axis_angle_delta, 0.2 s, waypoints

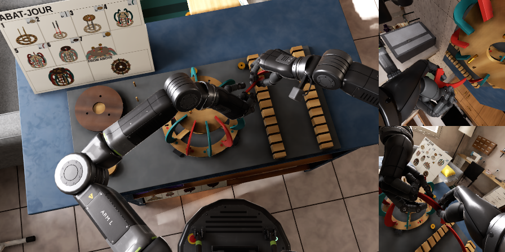R 521 10 243, -10 28 -96, 69 71 14, 0, tips 15 39 124, 24 54 125, 6 54 125, -10 43 56, -22 41 51. L 484 47 255, 67 -60 -44, 74 55 39, 18, tips 15 -31 124, 24 -63 125, 7 -64 125, -10 -42 59, -22 -41 54. Base. Camera 138 190 1165, 27 1 -96, 0 -100 -1

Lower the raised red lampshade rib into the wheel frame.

right position: 0.0 0.0 0.0; thumb: 0.2 1.7 -0.6; index: -0.2 -0.9 -0.4; middle: 0.0 -0.8 -0.4; ring: 0.0 0.0 -0.1; little: 0.1 -0.1 0.1
left position: -0.1 0.0 0.5; rotation: -0.28 0.94 0.21 8.7; gripper: 2.2; thumb: 0.0 0.2 0.0; index: 0.0 -0.2 0.0; middle: 0.0 -0.1 0.0; ring: 0.0 0.1 0.4; little: 0.1 0.1 0.3
base: 0.0 0.0 0.0
